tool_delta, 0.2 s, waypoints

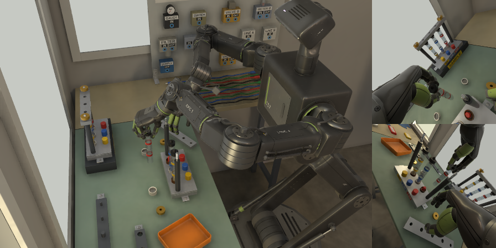R -18 861 1053, -3 100 -3, -73 -4 -69, 51, tips 14 14 124, 24 79 125, 7 80 126, -10 41 66, -21 39 59. L -133 789 924, -4 100 1, 99 4 -11, 14, tips 15 -32 124, 23 -61 126, 6 -61 125, -10 -43 56, -22 -42 51. Base. Camera 959, 0 63 78, 100 0 0

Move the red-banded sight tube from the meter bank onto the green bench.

R500500500500500500501t500499500i500500500m500500500r500500500l500500500 L490472526501500500486t501486496i499506498m500506497r500501500l500500500 B500500500
